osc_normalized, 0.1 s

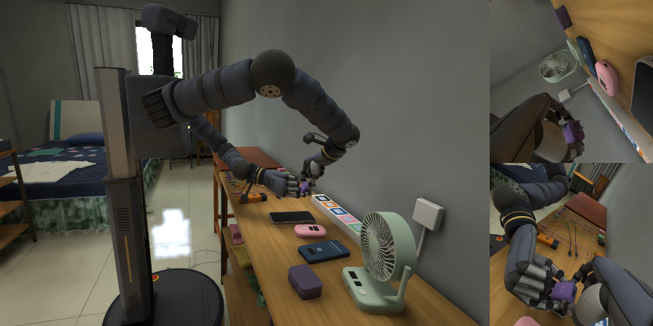R 516 -242 146, -16 0 -99, 0 100 0, 13, tips 15 30 123, 15 72 125, 7 45 62, -10 43 56, -22 42 51. L 501 -240 127, 98 0 -17, 0 100 0, 17, tips 15 -24 125, 16 -67 125, 7 -45 63, -10 -43 56, -22 -41 51. Base. Camera 139 -950 442, 21 94 -28, 98 -21 3

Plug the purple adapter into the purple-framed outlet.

[0.013, -0.006, 0.053, -0.004, -0.011, 0.001, 0.99, 0.000, 0.000, 0.000, 0.000, 0.000, 0.000, 0.000, 0.000, 0.000, 0.000, 0.000, 0.000, 0.000, 0.000, 0.000, 0.000, 0.000, 0.000, 0.000, 0.000, 0.000, 0.95, -0.004, 0.050, 0.019, -0.010, -0.043, 0.019, 0.000, 0.000, 0.000, 0.000, 0.000, 0.000, 0.000, 0.000, 0.000, 0.000, 0.000, 0.000]
